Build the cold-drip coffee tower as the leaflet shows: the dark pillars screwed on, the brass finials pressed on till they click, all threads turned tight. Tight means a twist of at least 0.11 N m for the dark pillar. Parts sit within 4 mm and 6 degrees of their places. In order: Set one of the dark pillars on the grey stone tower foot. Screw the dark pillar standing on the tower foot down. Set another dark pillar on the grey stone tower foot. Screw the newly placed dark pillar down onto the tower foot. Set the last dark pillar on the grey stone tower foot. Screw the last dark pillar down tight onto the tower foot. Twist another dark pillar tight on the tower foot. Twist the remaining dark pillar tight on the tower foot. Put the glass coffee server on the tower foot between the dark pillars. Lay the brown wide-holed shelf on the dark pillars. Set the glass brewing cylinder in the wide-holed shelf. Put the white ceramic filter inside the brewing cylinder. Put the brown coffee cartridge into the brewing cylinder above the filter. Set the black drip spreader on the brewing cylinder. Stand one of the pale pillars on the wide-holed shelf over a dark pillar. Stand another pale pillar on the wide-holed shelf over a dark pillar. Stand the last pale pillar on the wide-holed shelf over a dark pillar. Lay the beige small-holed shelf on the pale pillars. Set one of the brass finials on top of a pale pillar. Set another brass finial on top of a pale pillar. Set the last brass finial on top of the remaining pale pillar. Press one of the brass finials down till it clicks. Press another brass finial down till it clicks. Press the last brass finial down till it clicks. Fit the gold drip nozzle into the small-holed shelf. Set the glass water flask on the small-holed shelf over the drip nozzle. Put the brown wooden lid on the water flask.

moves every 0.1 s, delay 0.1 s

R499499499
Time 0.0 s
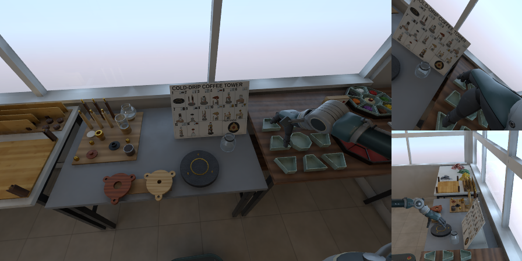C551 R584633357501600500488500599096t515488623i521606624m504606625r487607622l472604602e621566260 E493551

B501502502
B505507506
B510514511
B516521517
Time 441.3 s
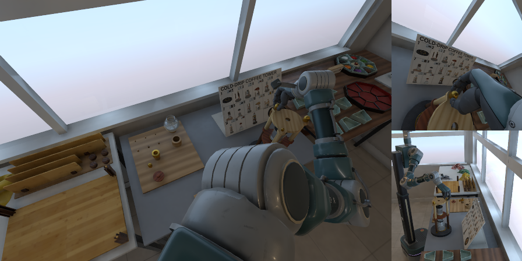C553 R587626382501600501510499599013t514531624i525559626m506559625r490543556l478542551e583605278 E439553

hold
hold
hold
hold
Rt503514496i498492497
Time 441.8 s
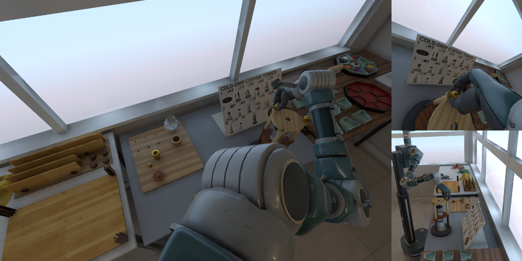C553 R587626381501600501510499599014t515531624i525559626m506559625r490543556l478542551e583605278 E439553

Rt501506499i499497499m500498499
Rt500499500i500501500m500501500
Ri500501500
Rt500499500i500502500m500502500
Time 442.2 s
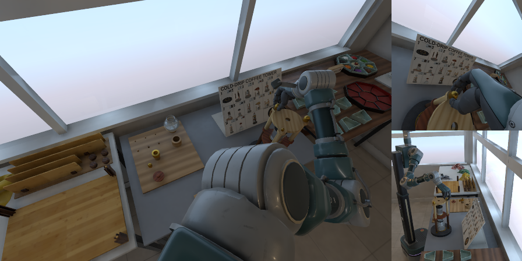C553 R587626381501600501510499599016t515529624i525561626m506560625r490543556l478542551e583605278 E439553

Rt500498500i500502500m500502500
Rt500496500i500505500m500506500
Rt500490500i499511500m500511500r500498503l500499501
Rt500492500r500498506l501498505
Rt500496500r500499505l500499504
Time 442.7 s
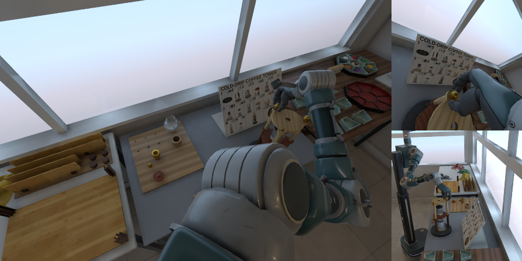C553 R587626381501600501510499599031t515522624i525569626m506569625r490541557l478541551e583605278 E439553

Rr500500503l501499506
Rt500501500r500500502
Rr500500502l501499504
R499493500r500500502l500500502
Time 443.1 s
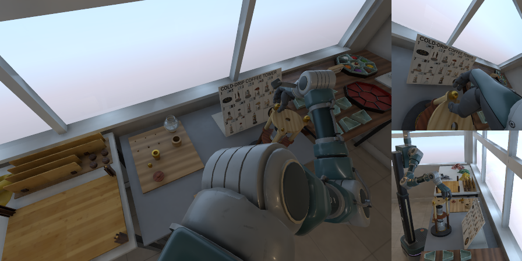C553 R587626381501600501510499599037t515521624i524573626m506572625r490541562l479539558e583605278 E439553

R498485500500499500500r500500502
R486481497500497500500r500500502
R472484494500494500500
R459494491500490500500
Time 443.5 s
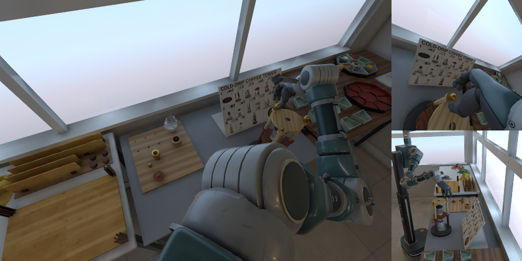C553 R582620380501600501506499600037t515521624i524573626m506572625r490541565l478539559e584603279 E439553

R451506490500487500500r500499501
R447514489499486500500
R448517489499485500500
R448519489500484500500
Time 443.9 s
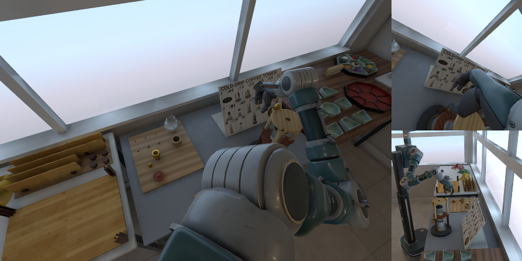C553 R564623377501600500489500599037t515521624i524573626m506572625r490540566l478539559e582606277 E439553

R449520489500483500500
R449520489500482500500
R449520490500482501500
R450521490500482501500
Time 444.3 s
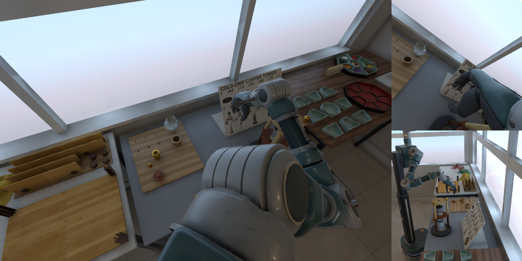C553 R543632372502600501464500593037t515521624i524573626m506572625r490540566l478539559e580609276 E439553

R450521490500481500500
R451521489500481500500
R452521489500481500500
R452521490500482501500
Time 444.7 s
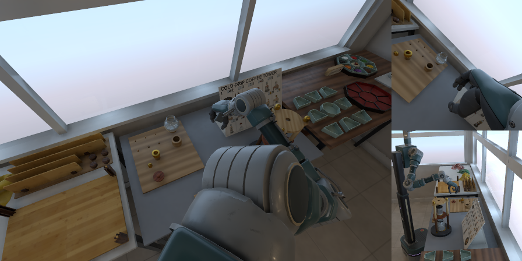C553 R522641368502600501440501580037t515521624i524573626m506572625r490540566l478539559e577612279 E439553

R453521490500482501500
R453522490500481500500
R453523489500481500500
R453522490500481501500
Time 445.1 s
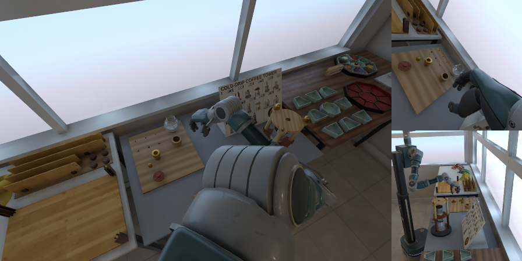C553 R503651364502600501421501561037t515521624i524573626m506573625r490540566l478539559e573614286 E439553

R453522490500482501500
R452523489500482500500
R452524489500482500500
R452524489500482501500
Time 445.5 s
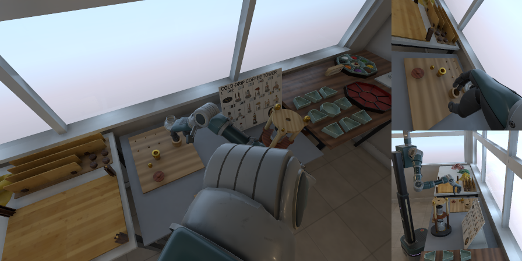C553 R483661360502600501407502537037t515521624i524573626m506573625r490540566l478539559e566617295 E439553

R452524489500482501500
R453525489501483501500
R453526489501483500500
R454527489500484500500
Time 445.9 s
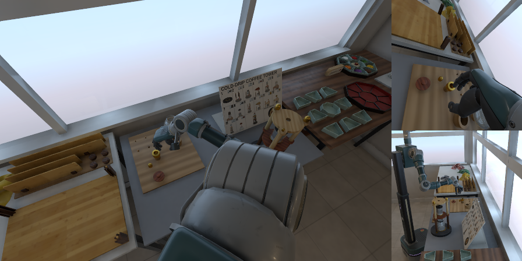C553 R463672356501600502401501513037t515521624i524573626m506573625r490540566l478539559e554620305 E439553

R456528489500485501500
R461532490500487501500
R468534491500488501500
R480530494500492501500
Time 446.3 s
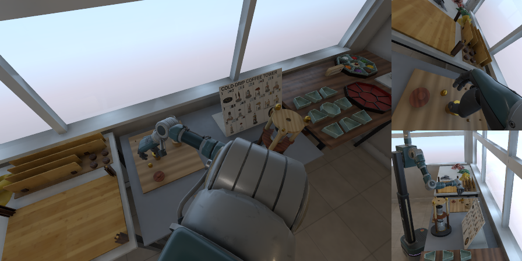C553 R446685353502600501400502491037t515521624i524573626m506573625r490540566l478539559e537624311 E439553

R491523496500496501500
R498512498
R500504498
R500499499501500500500
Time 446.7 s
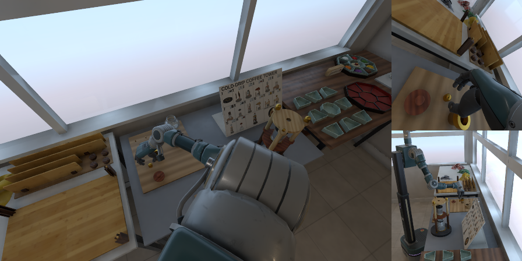C553 R442694351501600501401501485037t515521624i524573626m506573625r490540566l478539559e528625311 E439553

R500499499
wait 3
R501499499
R502499499
R502499499
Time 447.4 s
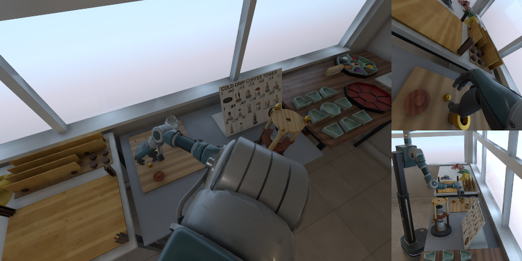C553 R442694352501600502401501485037t515521624i524573626m506573625r490540566l478539559e529625311 E439553

hold
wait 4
R500503498t500505500i500493500m500495500
R500508498
R500514498t500505500i500493500m500495500
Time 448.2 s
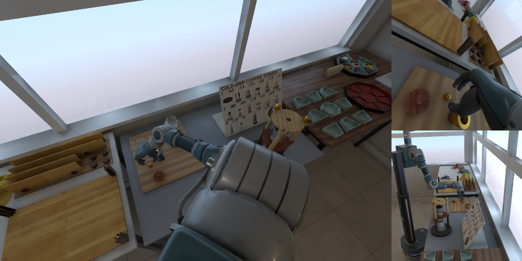C553 R442694352501600502401501485035t515522624i524572626m506572625r490540566l478539559e529625310 E439553

R500517498t500504500i500493499m500494500
R500516498t500504500i500493500m500495500
R500512498t500504500i500494500m500494500
R501506499t500504500i500494500m500494500
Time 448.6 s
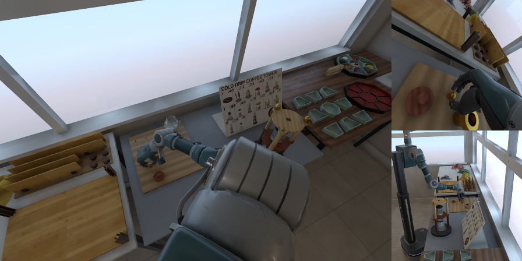C553 R442701351501600501401501485021t515527624i524562626m506564626r490540566l478539559e526626309 E439553

Rt500499500i499498500m500494500
R500500499t500501499i499497499m500499499
Rt501509498i499495498m500498498r500501499
Rt501517495i499493497m500496497r500500497l501500497
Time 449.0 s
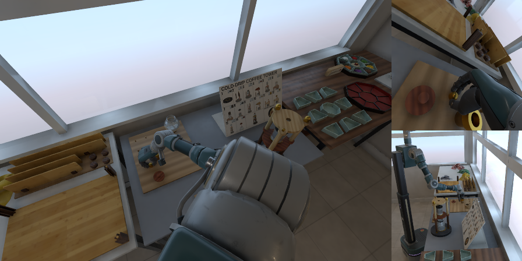C553 R442703351501600502401501485017t515527625i524559626m506560626r490540566l478539559e525627309 E439553

Rt502520494i498492497m500493497
Rt502518495i498491497r500500497
Rr500500497l501501498
Rl501501498
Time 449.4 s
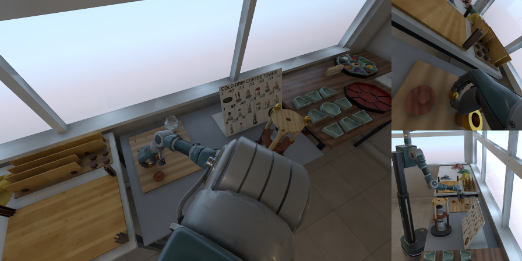C553 R442703351501600502401501485014t515530624i524559626m507560625r490540563l479539556e525627309 E439553

Ri498490497r500500497l500500498
R501498499l500500498
R502491499r500501497l500500498
R505482499
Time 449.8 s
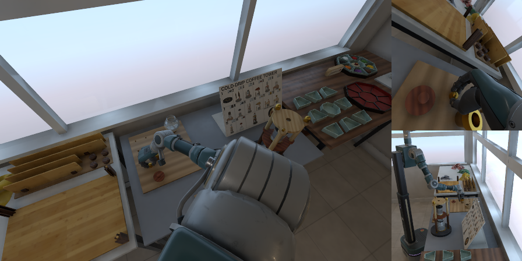C553 R442703351501600502401501485014t515530624i524559626m507560625r490540560l479540554e525627309 E439553

R516473499m499492497r500501498l500501498e523497500
R530468499500501500500
R541466500500504500500
R545467500499507500500r500501499l500501499
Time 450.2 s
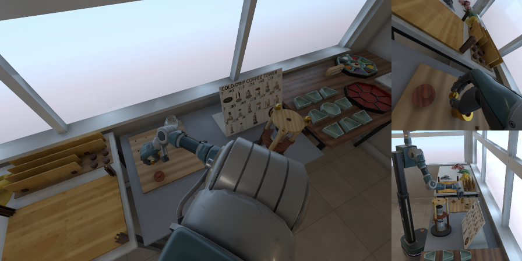C553 R451691351501600502401501486014t515530624i524559626m506560625r490541557l478541552e540624309 E439553

R547469499499510500500
R548470500500513500500
R548471500500515499500r500501499e544486478
R548471499500517499500
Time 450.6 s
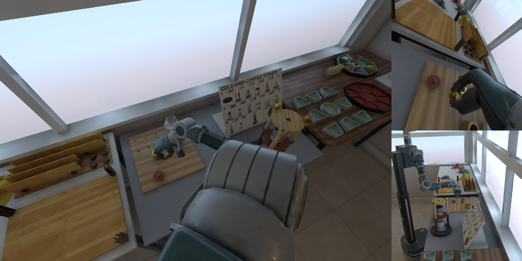C553 R468679351501600502400501500014t515530624i524559626m506560625r490542557l478542551e556619305 E439553

R548471499500518500500
R548471500500518500500
R548472500500518499500
R548472500500518499500
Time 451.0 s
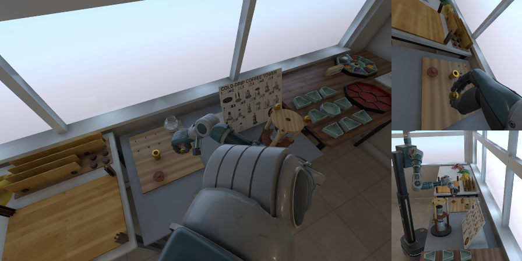C553 R488667352501600502403500525014t515530624i524559626m506560625r490542556l478542551e572613293 E439553

R548472499500519500500e521488464
R547472499500519500500e517490463
R547473499500519499500
R546473500500519499500e510490468
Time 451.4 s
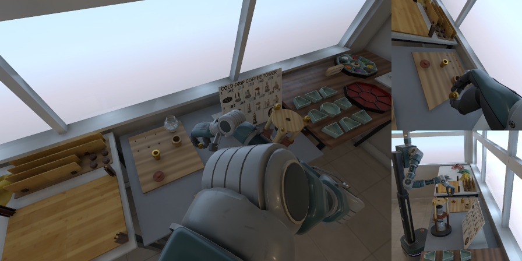C553 R508655351501600501413500550014t515530624i524559626m506560625r490542556l478542551e581607277 E439553

R546473500500519500500e500500466
R546473500500519500500e495504469
R547474500500519499500e491508474
R547474500499518499500e494504480
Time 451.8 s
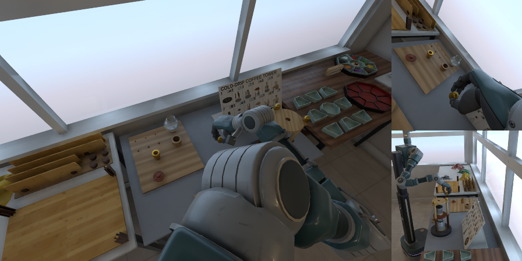C553 R528643352501600502431499572014t515530624i524559626m506560625r490542556l478542551e583606263 E439553

R547474500499517500500
R548474500500517500500
R549475500500517499500e502496491
R548475500500516499500e497503496
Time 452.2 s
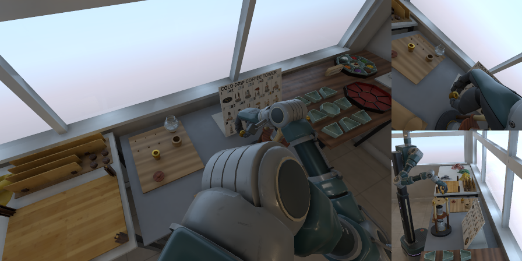C553 R551631352501600501455500589014t515530624i524559626m506560625r490542556l478542551e582605253 E439553

R548476500500514500500e495507502
R548478500500513500500e497505505
R548483500500509499500e498505509
R544488500e499504512
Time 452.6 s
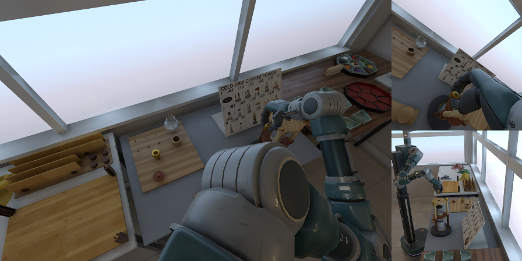C553 R570622352501600501472500596014t515530624i524559626m506560625r490542556l478542551e581607253 E439553

R531499500e499503508
R516507500
R505507500
hold
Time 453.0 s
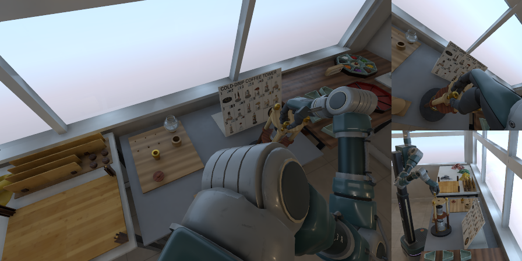C553 R584621352501600501475500597014t515530624i524559626m506560625r490542556l478542551e579608256 E439553

hold
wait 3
R497500500
hold
hold
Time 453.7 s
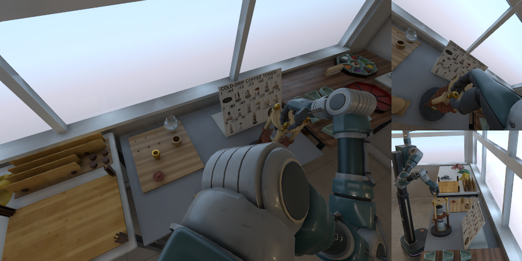C553 R585621352502600501475500597014t515530624i524559626m506560625r490542556l478542551e580608256 E439553

R498499499
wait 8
R498501500
R498502500
R497503500
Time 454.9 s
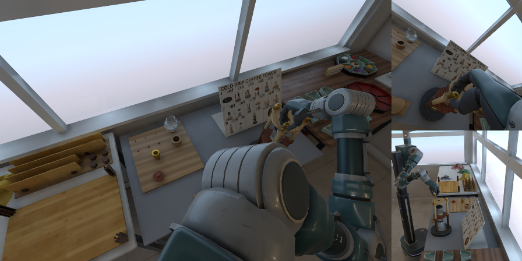C553 R584622352502600501475500597014t515530624i524559626m506560625r490542556l478542551e579608256 E439553

R497503500
R497503500
R498504500
R499505500
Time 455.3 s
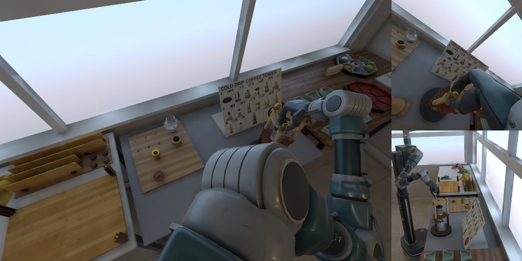C553 R584623352502600501475500597014t515530624i524559626m506560625r490542556l478542551e579609255 E439553

R499505499
R498504499
R498504500
R498504500
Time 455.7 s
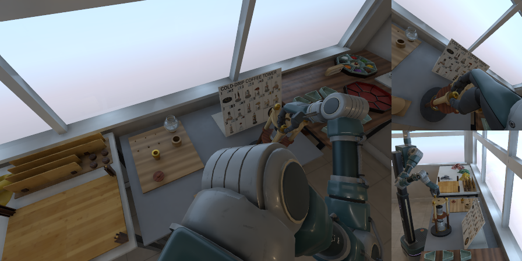C553 R584626352502600501475500597014t515530624i524559626m506560625r490542556l478542551e578610255 E439553

R498504500
R499499500
R499499499
hold
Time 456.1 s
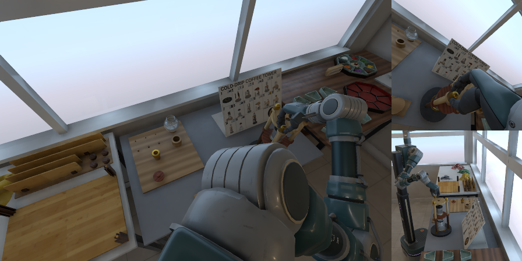C553 R584626353502600501475500597014t515530624i524558626m506560625r490542556l478542551e578610255 E439553

Ri498490496m500494497r499501500
hold
hold
Rt502515496i498491497m500494498
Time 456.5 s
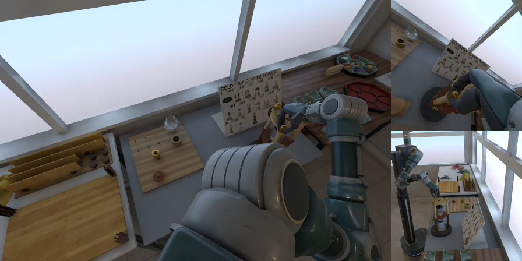C553 R584626352502600501475500597014t515530624i524558626m506560625r490543556l478542551e578610255 E439553

Rt501507498i499496499m500497499
Rt500499500i500501500m500501500
Ri500501500
Rt500499500i500502500m500502500
Rt500498500i500502500m500502500
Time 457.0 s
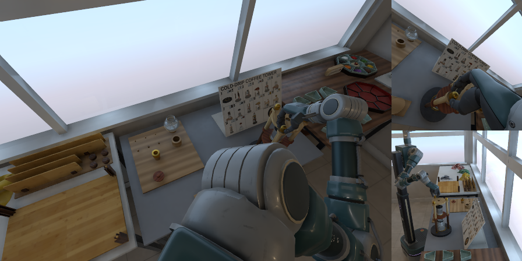C553 R584626352502600501475500597017t515528624i524560626m506561625r489543556l478542551e578610255 E439553

Rt500496500i500504500m500504500
Rt500494500i500508500m500506500r501498503l501498504
Rt501497500r500499503l500499503
Rt501500500i499505499r500498506l501498506
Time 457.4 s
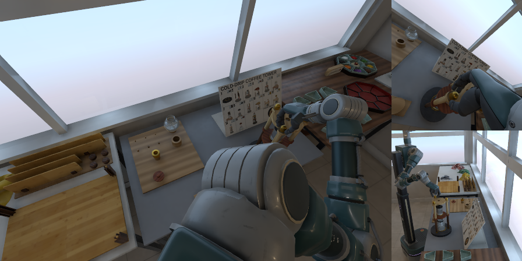C553 R584626352502600501475500597027t514524624i524566626m506566625r490542558l478541553e578610255 E439553

Rr500499503l500499503
R498494500r500500502l500500503
R498486500r500500502l500500502
R499481500
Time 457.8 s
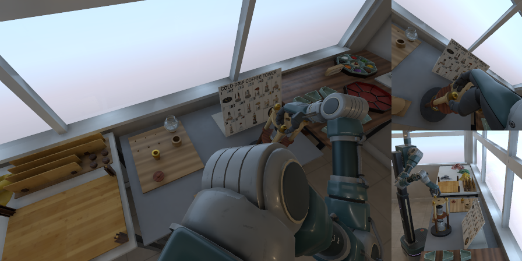C553 R584624353502600501475500597029t515525624i523569625m506568625r490541562l478540557e579609255 E439553

R499481499r500500502
R499486499r500500502l501500501
Rr500500502
Rl501500501
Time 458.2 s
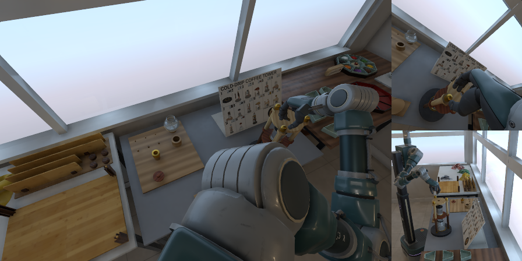C553 R584618353502600501475500597029t515525624i523569625m506568625r490541565l479540559e581607257 E439553

Rr500499501
Rr500499501
Rt508503500i501507501m500502501
Rt533519495i502529499m500512503r500498509l500499503
Rt549539482i503555488m500546501r498513538l498502521
Rt543555465i502561476m499573484r493558553l491528542
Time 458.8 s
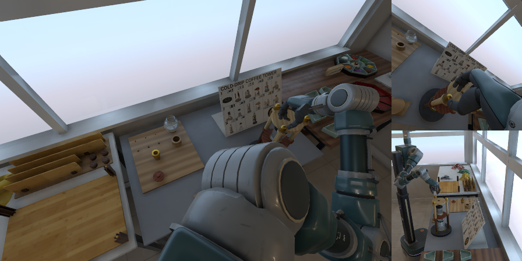C553 R584618352502600501475500597032t535533623i525586626m506575628r490538571l479539561e581607256 E439553

Rt514560456i501545474m498563479r493601525l483571532
Rt490547463i500520484m498536480l483577508
Rt488525480i500507493l488553488
Rt492509492i500504496m500508492
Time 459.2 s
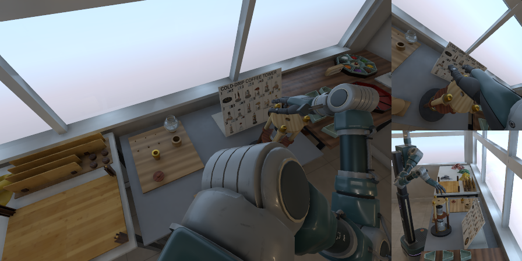C553 R584618352502600501475500597029t562599577i527640600m504646609r483634608l462609597e581607256 E439553

Rt496502499m500506494r500508492l499507493
R500495501501500500500t497501501m500505495l499505495
R503490504502500501500i500501499e499503510
R511494511506500502500i500501499l500502498e491514517
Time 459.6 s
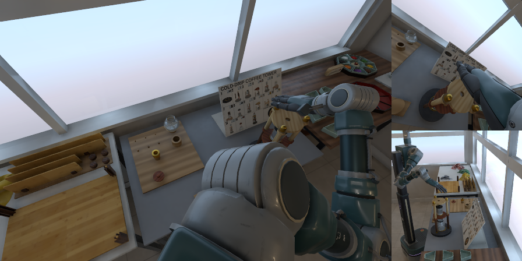C553 R584618353502600501475499597029t556604574i527644597m504652603r483644599l460620587e581607257 E439553

R520504520511500503500i500501498l500501499e486518517
R525513525515500504500t501500500e485517514
R527519525516501504500
R525524523517501504500i500501498e487513507
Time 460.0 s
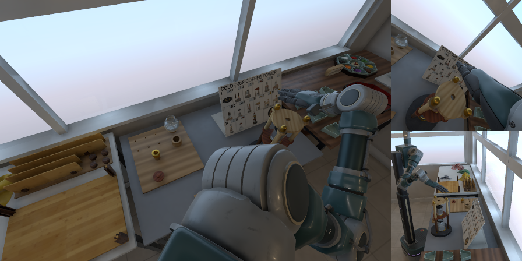C553 R592618361497599515475485596029t556604575i527643597m504653602r483645597l460623585e577613262 E439553

R523527521517500504500t497501500i500501498e487512509
R520531517516500504500t497501500
R515535514515501503500t500500499
R509532509510501501500t501500500
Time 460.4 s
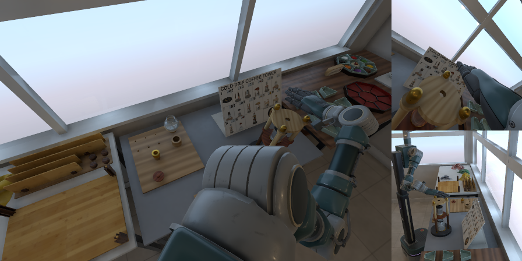C553 R602629371490592538477461589028t554604575i526641600m504653602r483645597l460623585e570618266 E439553

R503524504505500500500
R500512501
hold
R498500499
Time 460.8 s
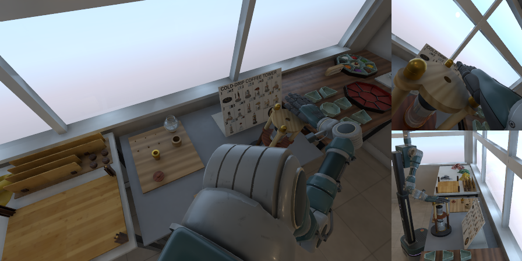C553 R605640374489588547478452585028t556604574i526641600m504653602r483645597l460623585e566622269 E439553

hold
hold
R499501499
R499503499
R499505499
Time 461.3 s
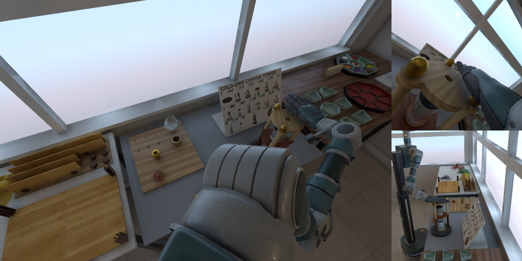C553 R605641373489588546478452585028t556604574i526641600m504653602r483645597l460623585e566622269 E439553

R498505500
R498505500
R498505500
R499505499
